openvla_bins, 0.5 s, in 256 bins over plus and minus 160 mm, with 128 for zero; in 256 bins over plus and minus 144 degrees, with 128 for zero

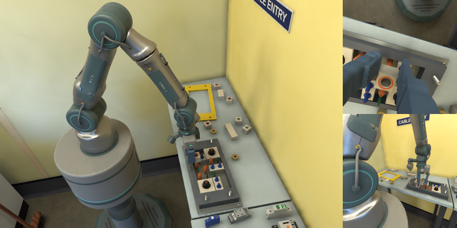R 76 167 1117, 10 72 68, -14 -67 73, 29. Base. Camera 973, -11 -74 -67

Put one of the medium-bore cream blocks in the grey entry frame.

130 150 147 128 128 127 2 128 128 128
